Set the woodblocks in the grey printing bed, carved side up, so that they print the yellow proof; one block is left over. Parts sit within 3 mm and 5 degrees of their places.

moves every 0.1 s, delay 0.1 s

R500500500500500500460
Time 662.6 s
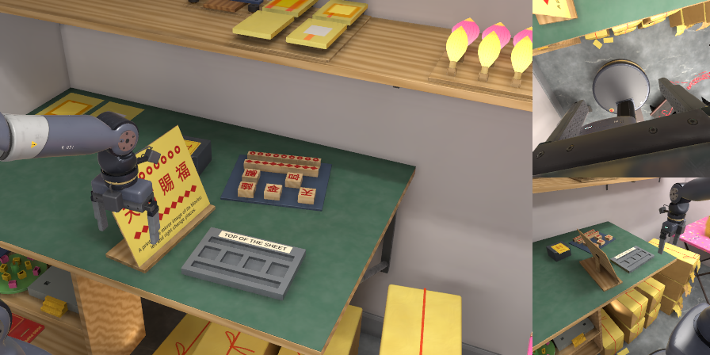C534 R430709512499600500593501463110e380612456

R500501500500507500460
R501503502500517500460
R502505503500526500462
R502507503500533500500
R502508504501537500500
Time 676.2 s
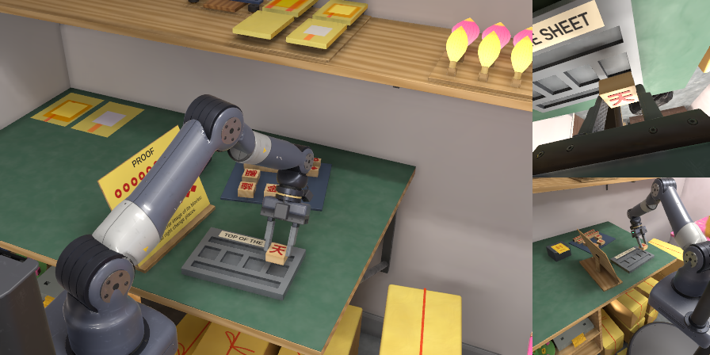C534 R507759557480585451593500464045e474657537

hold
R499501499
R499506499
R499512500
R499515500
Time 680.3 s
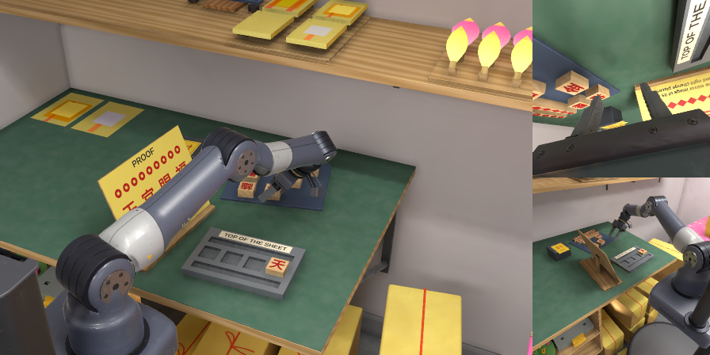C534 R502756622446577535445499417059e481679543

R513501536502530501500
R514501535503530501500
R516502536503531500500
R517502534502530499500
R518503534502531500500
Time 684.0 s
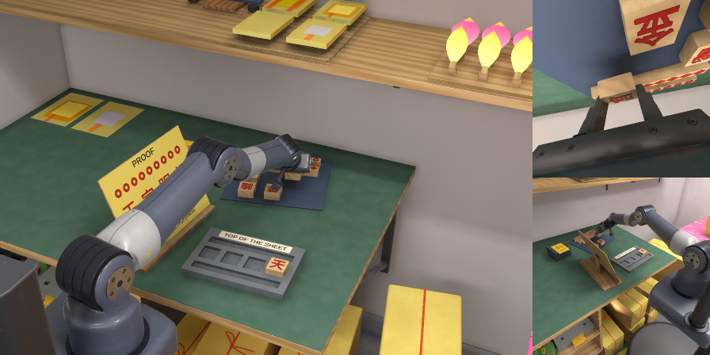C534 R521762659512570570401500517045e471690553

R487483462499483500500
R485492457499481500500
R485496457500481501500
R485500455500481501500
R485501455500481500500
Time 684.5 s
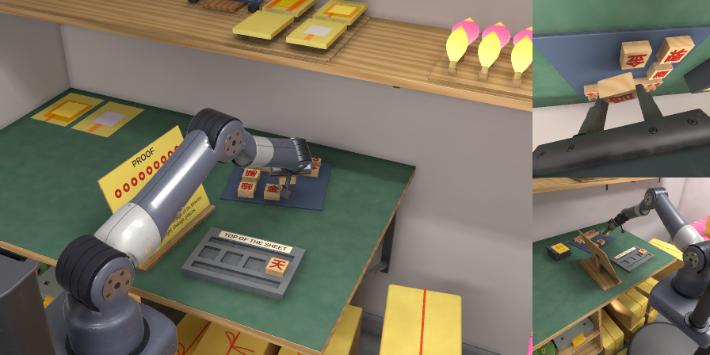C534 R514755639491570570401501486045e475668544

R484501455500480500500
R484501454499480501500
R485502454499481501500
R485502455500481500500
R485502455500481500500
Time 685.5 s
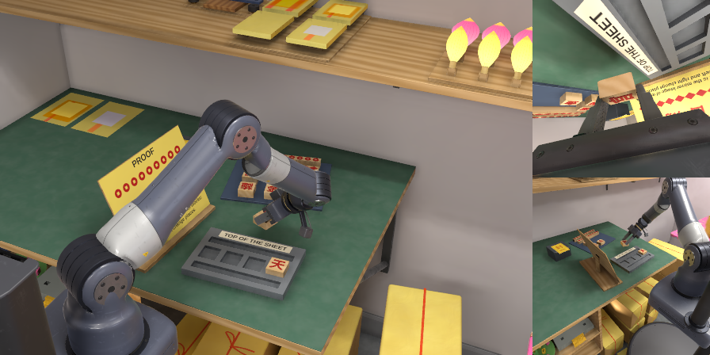C534 R498757587446570546436501423045e483655525

R486502453499481501500
R487502454499481501500
R489502461499484500500
R492501471500488500500
R495500483500493500500
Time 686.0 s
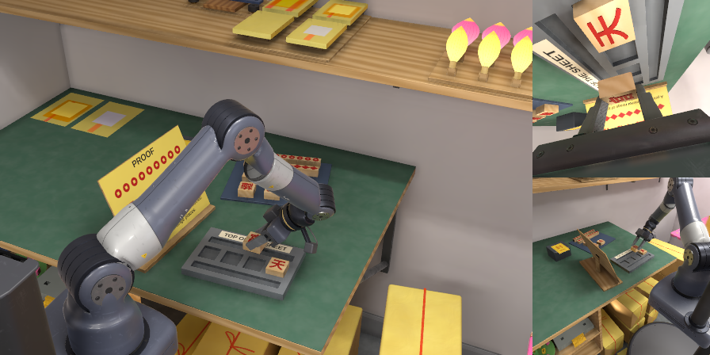C534 R492757568435570529460501408045e485652520

hold
hold
hold
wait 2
R500501500
hold
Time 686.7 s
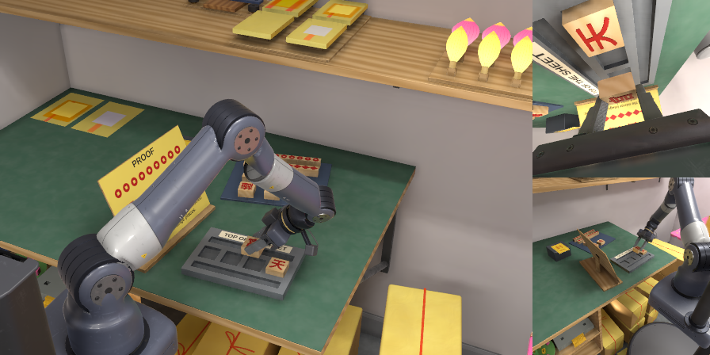C534 R491758565434570526464501407045e485652519

hold
hold
R500506499499500500500
R501513498
R500517499
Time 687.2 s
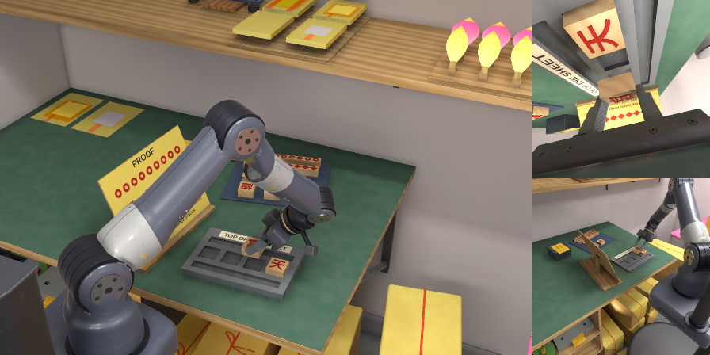C534 R491759565434570526464500407045e485653520

R500516499500500499500
R499513499
R499509499
R500506500
R500506500
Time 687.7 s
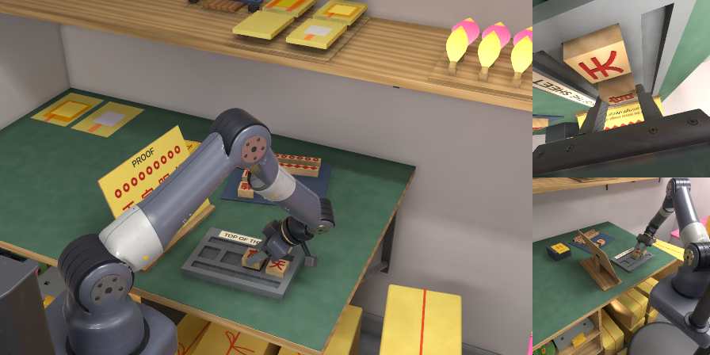C534 R491767565434571525464500407045e488658522

R499506499
R499506499
hold
hold
hold
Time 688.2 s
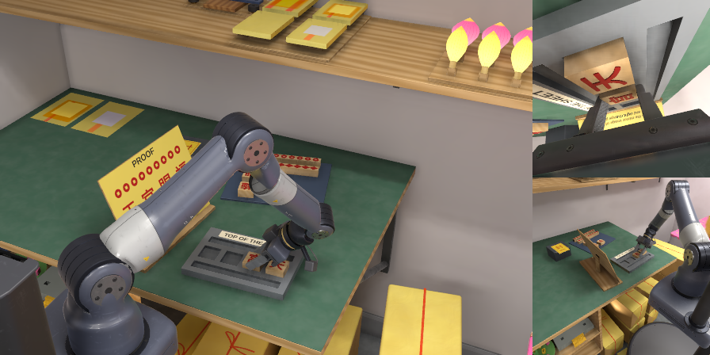C534 R492770565434571525464500407045e489660522

R499500499500500500510
R499500499500500500509
hold
hold
R500494500
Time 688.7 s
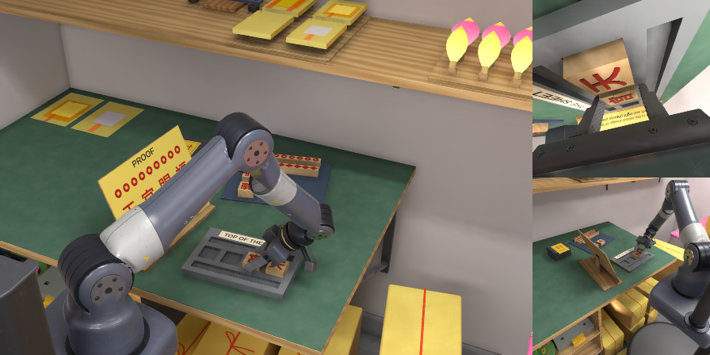C534 R491770565434571525464500407054e489660522

R500485500
R499475506
R498470516
R497473531500500500505
R495484543
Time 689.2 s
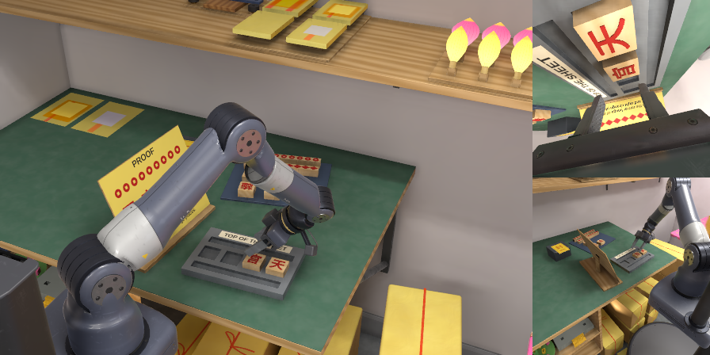C534 R491759570434571525464500407054e485655522

R495493550
R495497552
R496500549501503500500
R496501545501507500500
R497500539500512500500
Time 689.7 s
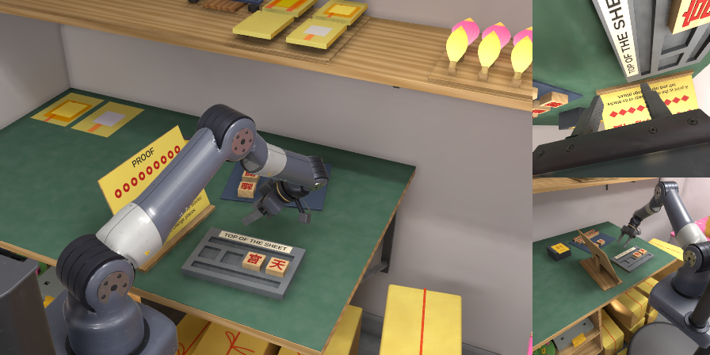C534 R489757597435571527461500408059e481661534

R499500534500517500500
R500500531501519499500
R499500530501519499500
R499500531500518499500
R500500531500518500500
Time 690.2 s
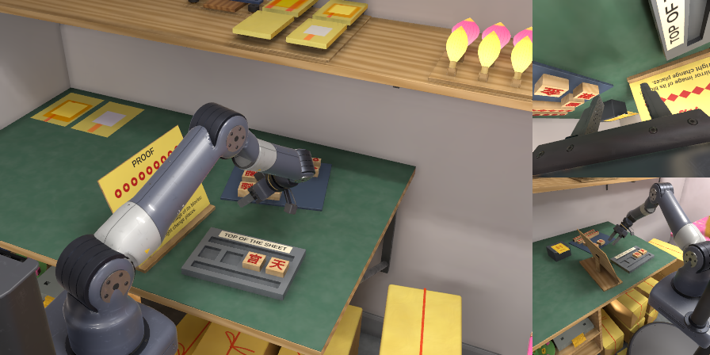C534 R488757616447571545435500424059e477663539

R500500530500518500500
R500500530500519499500
R500500530500519499500
R500500530500519499500
R501500530501519499500
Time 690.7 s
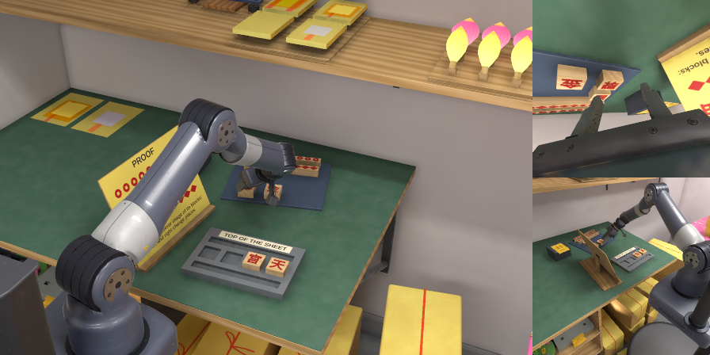C534 R489758633466572560413499451059e471663543

R501500530501518500500
R501500529500518500500
R500500529500518499500
R500499529500519499500
R501499528500519500500
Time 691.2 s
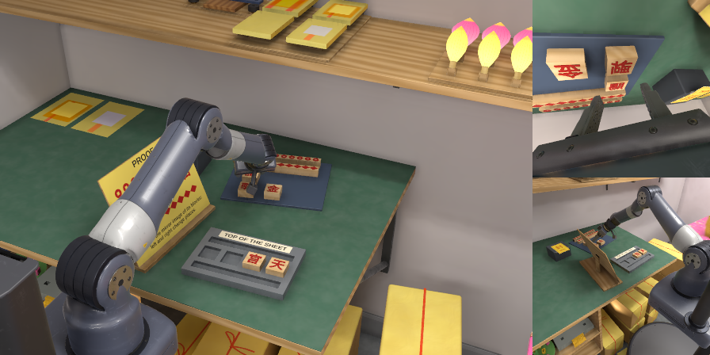C534 R489759649488573568401500483059e464665549

R501500528500518500500
R501500528500518500500
R500499525500517500500
R500499520500514500500
R501499511501509500500
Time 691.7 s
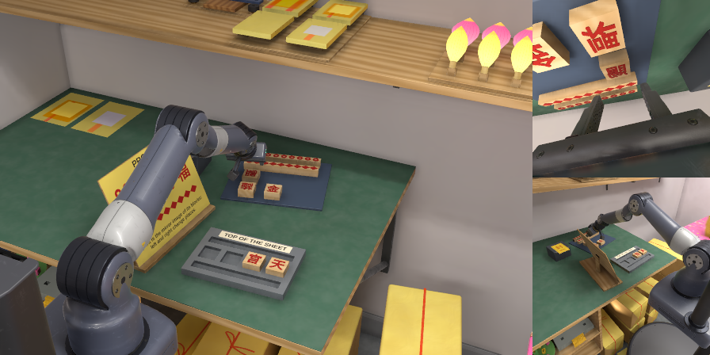C534 R489759664511573567401500516059e456672557

R501498504
hold
R500499499
hold
R500504499
R500512498499501500500
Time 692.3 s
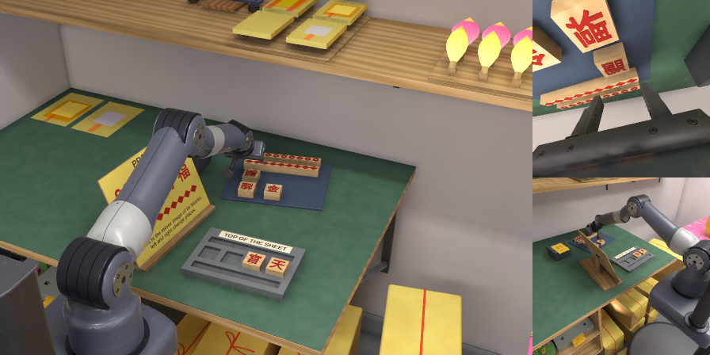C534 R490759667514573567402500521059e454675558

R501518498
R500519499
R500517499
R500515499
R500512498
